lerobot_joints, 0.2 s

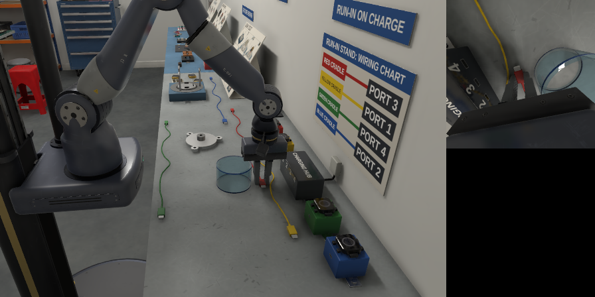R joints 11 45 89 0 46 79, 507 -88 864, -1 0 -100, -100 1 1, 16. Torso joints 508. Base. Camera 305 -851 1379, 11 87 -47, 99 -13 0
{"j1.pos": 11.3, "j2.pos": 44.8, "j3.pos": 89.2, "j4.pos": 0.1, "j5.pos": 46.3, "j6.pos": 79.0, "grip.pos": 14, "t1.pos": 507.8, "forward.pos": 0.0, "left.pos": 0.0, "turn_left.pos": 0.0}

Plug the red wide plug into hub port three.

{"j1.pos": 11.2, "j2.pos": 43.0, "j3.pos": 88.0, "j4.pos": 0.1, "j5.pos": 49.4, "j6.pos": 78.6, "grip.pos": 0, "t1.pos": 507.8, "forward.pos": 0.0, "left.pos": 0.0, "turn_left.pos": 0.0}
